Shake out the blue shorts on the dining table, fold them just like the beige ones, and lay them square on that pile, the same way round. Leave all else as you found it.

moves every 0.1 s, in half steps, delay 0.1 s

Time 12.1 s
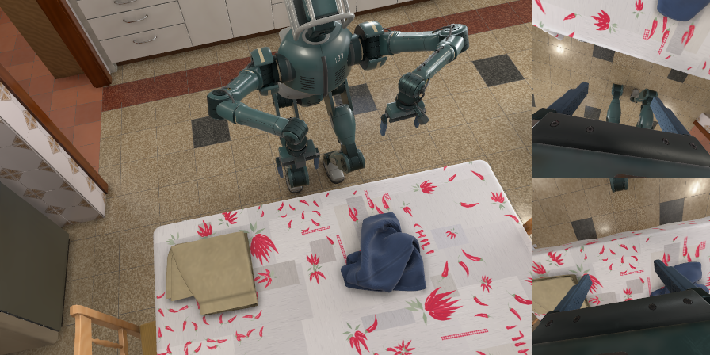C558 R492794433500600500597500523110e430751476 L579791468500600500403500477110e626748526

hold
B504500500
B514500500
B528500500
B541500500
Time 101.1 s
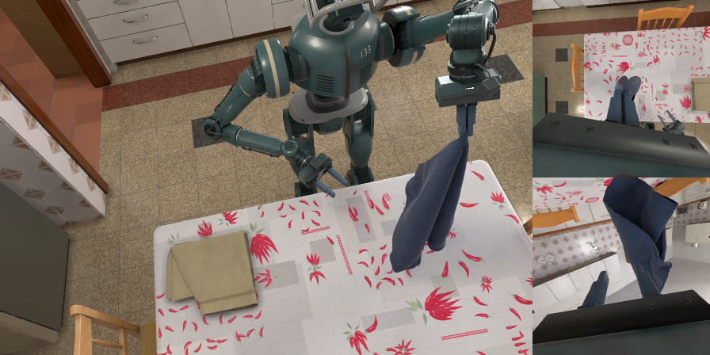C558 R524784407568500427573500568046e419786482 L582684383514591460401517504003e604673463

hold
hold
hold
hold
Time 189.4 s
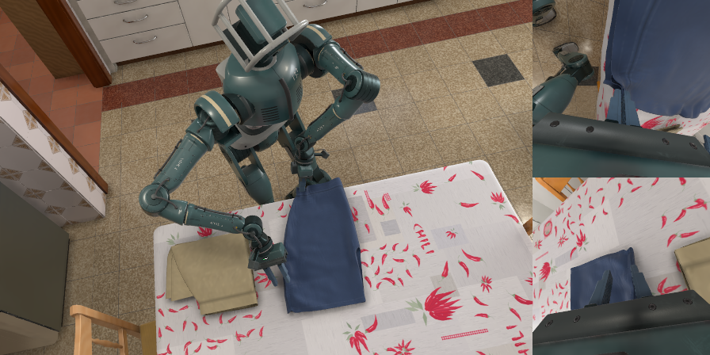C558 R475823348532577446406530487033e385756391 L492841439490592461517463409003e541728463

R513490520504496527497
R514494519505498525500 L500500500
R517494518504498524500
R520496517503498521500
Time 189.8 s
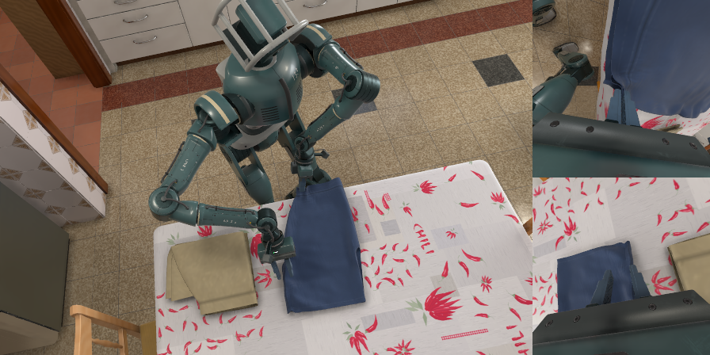C558 R478821352517584449402511485030e394753386 L492840439490592461517463409003e541728463

R516496515503498518500
R511498509502498511500
hold
hold
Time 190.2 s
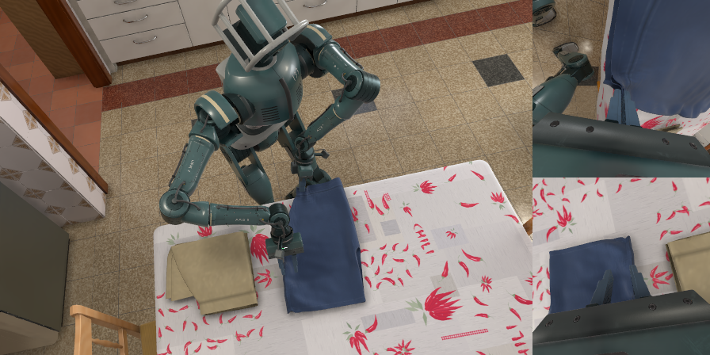C558 R481820355508587451401500483030e403752383 L492840439490592461517463409003e541728463

hold
L500504500498502499511e507510500
L500506500498502499526e512516500
L498504499500500500500e513516501
Le515512503
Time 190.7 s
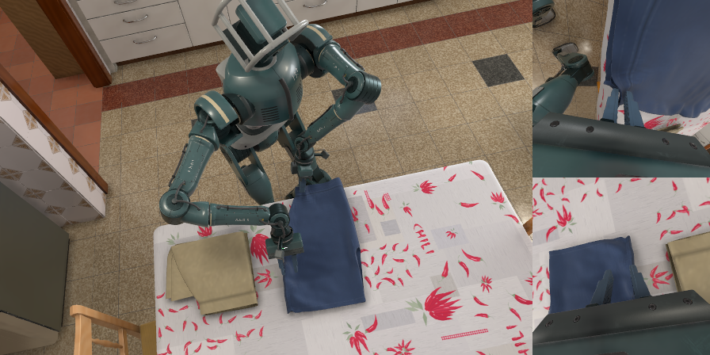C558 R481820355509587451401500483030e403752383 L492841439490591461516462409016e542730463

hold
L500500500500500500515
hold
Le512510503
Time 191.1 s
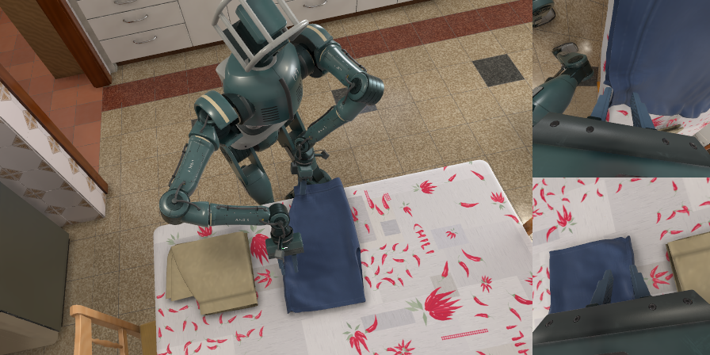C558 R481820355509587451401500483030e403752383 L492841439491592461516463409038e544732463

hold
L500500500499500502506
R500498500 L499494502
R499498502500500500503 L499486502e510494506
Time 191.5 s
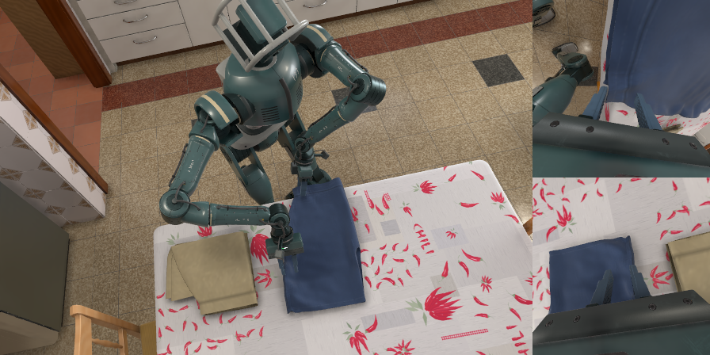C558 R481820355509587451401500483030e403752383 L492841439490591461516463409050e546733463

R499496509 L501468503e511476512
R497496515 L500452504e502454516
R495496518 L498444506e500446519
R495496518 L498448506500498500500
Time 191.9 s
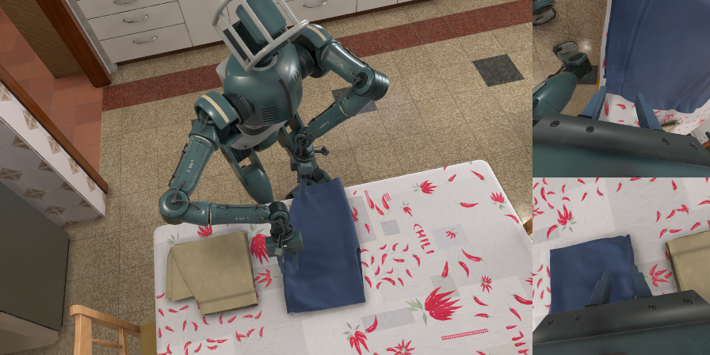C558 R480819357509587451401500483033e402752383 L492835439490591461516463409050e548728466

R496496517501502498500 L501466503501492503500
R497498515502504497503 L500484500503484507500
R499502516503504495500 L504492498503478509500
R500502514503504495500 L507496497502474511500
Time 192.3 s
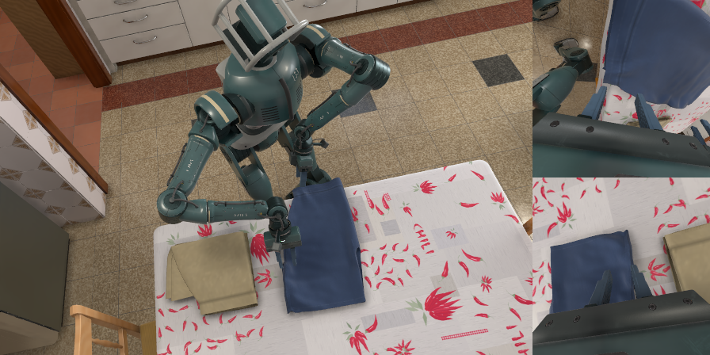C558 R479819361509587451401502485034e401752383 L492826440490591461523464410050e548721469

R500502514503506495500 L510496499502470511500
R500502514503506495500 L512496500504470512500
R503500514504506493500 L513496499504470512500
R503500514504506493500 L516498498504470512500
